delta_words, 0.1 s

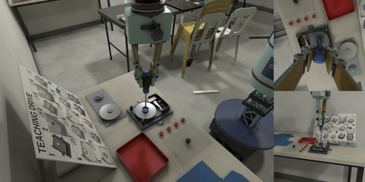R 25 376 466, 0 100 0, -99 0 -16, 30. Base. Camera 1360, -2 68 73, 100 3 0

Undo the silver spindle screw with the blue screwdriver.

R down 5 ccw 2 close 9 B500500500
